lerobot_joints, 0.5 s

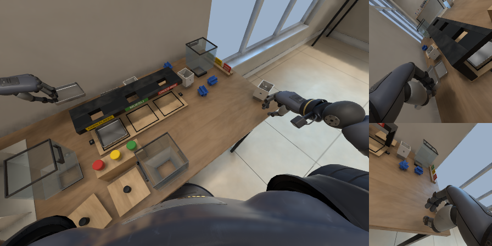R joints -57 60 48 130 62 -39 10, 400 -410 852, 25 4 -97, 95 16 26, 16, tips 15 31 124, 24 63 125, 7 62 125, -10 40 66, -22 39 59. L joints 72 75 -73 76 128 -63 -79, 554 444 898, 22 -8 -97, -42 89 -17, 0, tips 16 -42 123, 22 -54 125, 6 -53 125, -10 -43 56, -22 -42 51. Torso joints 610. Base. Camera 118 -11 1306, 52 -8 -85, -16 -99 0
{"right_j1.pos": -57.4, "right_j2.pos": 60.4, "right_j3.pos": 48.1, "right_j4.pos": 130.2, "right_j5.pos": 61.9, "right_j6.pos": -39.1, "right_j7.pos": 10.5, "right_grip.pos": 17, "right_thumb_x.pos": 14.7, "right_thumb_y.pos": 31.3, "right_thumb_z.pos": 124.2, "right_index_x.pos": 23.8, "right_index_y.pos": 62.6, "right_index_z.pos": 125.5, "right_middle_x.pos": 6.6, "right_middle_y.pos": 62.4, "right_middle_z.pos": 125.4, "right_ring_x.pos": -10.3, "right_ring_y.pos": 39.6, "right_ring_z.pos": 66.1, "right_little_x.pos": -21.7, "right_little_y.pos": 39.2, "right_little_z.pos": 59.3, "left_j1.pos": 71.7, "left_j2.pos": 75.1, "left_j3.pos": -72.8, "left_j4.pos": 75.7, "left_j5.pos": 127.9, "left_j6.pos": -63.3, "left_j7.pos": -78.5, "left_grip.pos": 0, "left_thumb_x.pos": 15.6, "left_thumb_y.pos": -42.3, "left_thumb_z.pos": 122.9, "left_index_x.pos": 21.6, "left_index_y.pos": -54.5, "left_index_z.pos": 125.2, "left_middle_x.pos": 6.4, "left_middle_y.pos": -52.8, "left_middle_z.pos": 125.5, "left_ring_x.pos": -10.2, "left_ring_y.pos": -42.8, "left_ring_z.pos": 55.5, "left_little_x.pos": -22.0, "left_little_y.pos": -41.9, "left_little_z.pos": 50.8, "t1.pos": 609.8, "forward.pos": 0.0, "left.pos": 0.0, "turn_left.pos": 0.0}

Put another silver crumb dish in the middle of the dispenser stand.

{"right_j1.pos": -57.3, "right_j2.pos": 60.4, "right_j3.pos": 48.0, "right_j4.pos": 130.2, "right_j5.pos": 61.9, "right_j6.pos": -39.1, "right_j7.pos": 10.5, "right_grip.pos": 17, "right_thumb_x.pos": 14.7, "right_thumb_y.pos": 31.4, "right_thumb_z.pos": 124.2, "right_index_x.pos": 23.6, "right_index_y.pos": 62.8, "right_index_z.pos": 125.5, "right_middle_x.pos": 6.7, "right_middle_y.pos": 62.2, "right_middle_z.pos": 125.4, "right_ring_x.pos": -10.4, "right_ring_y.pos": 39.7, "right_ring_z.pos": 66.3, "right_little_x.pos": -21.6, "right_little_y.pos": 39.9, "right_little_z.pos": 58.9, "left_j1.pos": 74.2, "left_j2.pos": 84.1, "left_j3.pos": -73.9, "left_j4.pos": 107.4, "left_j5.pos": 101.7, "left_j6.pos": -44.1, "left_j7.pos": -30.8, "left_grip.pos": 0, "left_thumb_x.pos": 17.6, "left_thumb_y.pos": -73.3, "left_thumb_z.pos": 105.9, "left_index_x.pos": 19.3, "left_index_y.pos": -33.5, "left_index_z.pos": 114.9, "left_middle_x.pos": 4.0, "left_middle_y.pos": -32.3, "left_middle_z.pos": 111.8, "left_ring_x.pos": -10.6, "left_ring_y.pos": -42.2, "left_ring_z.pos": 56.0, "left_little_x.pos": -21.6, "left_little_y.pos": -41.9, "left_little_z.pos": 50.8, "t1.pos": 609.8, "forward.pos": 0.0, "left.pos": 0.0, "turn_left.pos": 0.0}
